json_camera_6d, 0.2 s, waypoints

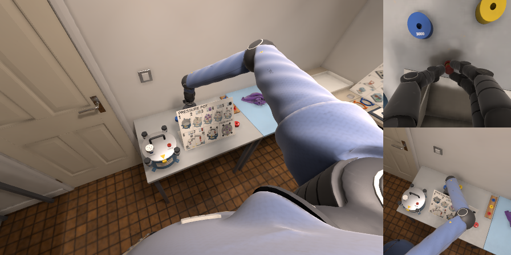R -16 -63 1161, -1 63 78, 86 -39 33, 8, tips 0 -15 176, 15 15 178, -15 16 178. Base. Head -19 50. Camera 909, 0 -63 -77
{"arm": {"position": [-0.016, -0.063, 1.161], "rotation": [-0.510, -0.671, 0.538, 0.860, -0.392, 0.325], "gripper": 0.008, "thumb": [0.000, -0.015, 0.176], "index": [0.015, 0.015, 0.178], "middle": [-0.015, 0.016, 0.178]}, "base": [0.000, 0.000, 0.000], "head": [-0.331, 0.878]}

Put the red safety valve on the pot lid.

{"arm": {"position": [-0.044, -0.097, 1.113], "rotation": [-0.510, -0.672, 0.538, 0.860, -0.392, 0.326], "gripper": 0.000, "thumb": [0.000, -0.003, 0.171], "index": [0.015, 0.006, 0.174], "middle": [-0.015, 0.005, 0.174]}, "base": [0.000, 0.000, 0.000], "head": [-0.314, 0.877]}
